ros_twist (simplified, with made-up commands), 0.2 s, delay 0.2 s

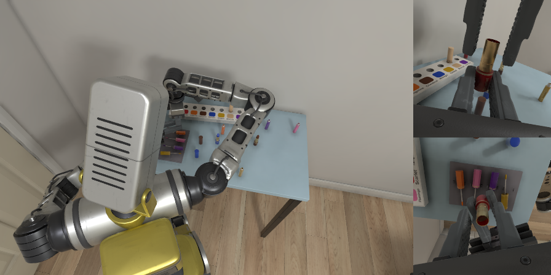R 393 -223 189, 0 1 -100, -99 17 0, 30. L 393 -223 149, -2 -100 0, -100 2 1, 18. Base. Camera -216 -89 999, 50 -22 -84, -35 -94 3

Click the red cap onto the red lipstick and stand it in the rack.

right_twist: {linear: {x: 0.004, y: -0.074, z: -0.020}, angular: {x: 0.01, y: -0.06, z: -0.27}}
right_gripper: {position: 0.030}
left_twist: {linear: {x: 0.000, y: 0.000, z: 0.000}, angular: {x: 0.00, y: 0.00, z: 0.00}}
left_gripper: {position: 0.000}
cmd_vel: {linear: {x: 0.000, y: 0.000}, angular: {z: 0.00}}
